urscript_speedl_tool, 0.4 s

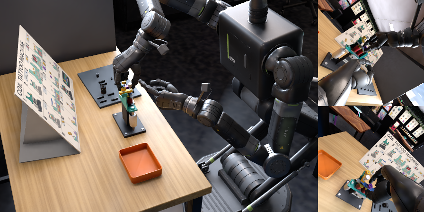R -103 788 1097, -3 100 -1, -91 -3 -41, 10, tips 15 30 124, 15 65 125, 7 44 71, -10 40 62, -21 38 56. L -5 822 1184, -42 -13 90, 90 2 43, 0, tips 33 -78 95, 29 -110 121, 6 -40 64, -10 -38 59, -22 -38 54. Base. Camera 1798, 0 62 78, 100 0 0

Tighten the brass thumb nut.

speedl(in_tool([-0.060, -0.001, -0.016, 0.08, 0.00, 0.05]), a=5) # right
rq_move(229) # right
set_thumb([0.000, 0.000, 0.000]) # right
set_index([0.000, 0.000, 0.000]) # right
set_middle([0.000, 0.000, 0.003]) # right
set_ring([0.000, -0.001, 0.006]) # right
set_little([-0.002, 0.000, 0.003]) # right
speedl(in_tool([0.000, 0.000, 0.000, 0.00, 0.00, 0.00]), a=5) # left
rq_move(255) # left
set_thumb([0.000, 0.000, 0.000]) # left
set_index([0.000, 0.000, 0.000]) # left
set_middle([0.000, 0.000, 0.000]) # left
set_ring([0.000, 0.000, 0.000]) # left
set_little([0.000, 0.000, 0.000]) # left
set_base([0.000, 0.000, 0.000])
